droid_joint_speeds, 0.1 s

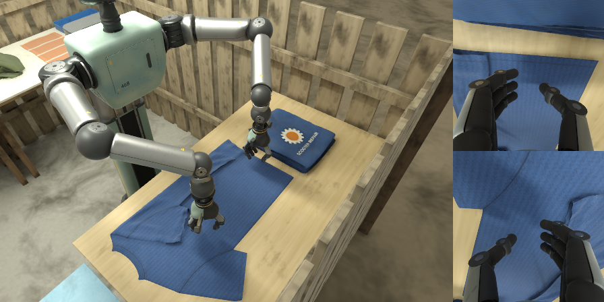R joints 93 17 -116 70 -67 11 -70, 613 -134 70, 0 0 -100, -82 -58 0, 40, tips 0 -30 145, 23 28 147, 0 28 147, -23 28 147. L joints 97 39 -119 97 -65 3 -28, 532 245 71, 0 0 -100, 100 9 0, 36, tips 0 28 145, 23 -26 147, 0 -26 147, -23 -26 147. Torso joints 762. Base. Camera 1076 -496 1056, -49 49 -72, 73 69 -2

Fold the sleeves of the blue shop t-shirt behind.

[0.01, 0.03, 0.01, 0.05, 0.00, -0.02, 0.02, 0.68, 0.000, 0.000, 0.000, 0.000, 0.000, 0.000, 0.000, 0.000, 0.000, 0.000, 0.000, 0.000, 0.01, 0.01, 0.00, 0.03, -0.01, -0.01, 0.02, 0.71, 0.000, 0.000, 0.000, 0.000, 0.000, 0.000, 0.000, 0.000, 0.000, 0.000, 0.000, 0.000, 0.000, 0.201, -0.014, 0.11]
